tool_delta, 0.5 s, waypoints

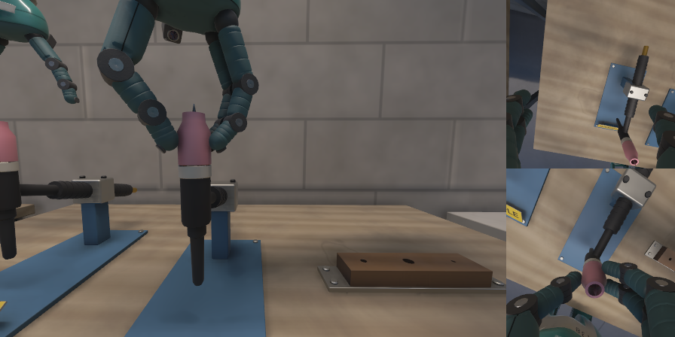R -52 -15 166, 1 100 1, 85 -1 52, 21, tips 0 -18 145, 12 20 147, -12 20 147. L -385 -95 339, 0 100 0, 99 0 15, 126, tips 0 75 145, 12 -74 147, -12 -74 147. Base. Camera 162, 0 9 100, 100 0 0

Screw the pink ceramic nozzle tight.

R501500500500500602483t500510495i500490497m500488496 L500500500 B500500500
